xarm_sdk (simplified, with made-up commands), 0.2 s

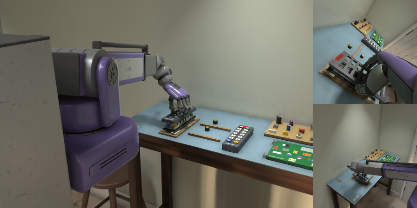R 645 61 64, 1 0 -100, 1 -100 0, 52, tips 15 12 123, 21 79 123, 4 80 123, -12 79 119, -28 76 108. Base. Camera -459 -572 559, 78 53 -34, 56 -83 -3
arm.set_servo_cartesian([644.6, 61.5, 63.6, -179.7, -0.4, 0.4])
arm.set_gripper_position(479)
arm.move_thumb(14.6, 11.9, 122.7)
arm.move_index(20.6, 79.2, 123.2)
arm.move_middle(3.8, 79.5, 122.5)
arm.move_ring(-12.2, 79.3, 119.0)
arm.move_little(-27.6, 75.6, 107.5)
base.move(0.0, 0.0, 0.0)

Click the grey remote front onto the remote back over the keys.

arm.set_servo_cartesian([644.6, 61.6, 58.5, -179.7, -0.2, 0.4])
arm.set_gripper_position(345)
arm.move_thumb(14.7, 35.5, 117.7)
arm.move_index(21.0, 63.6, 121.0)
arm.move_middle(4.3, 72.0, 121.1)
arm.move_ring(-11.8, 74.9, 118.5)
arm.move_little(-27.7, 76.4, 107.7)
base.move(-0.1, 0.0, 0.0)
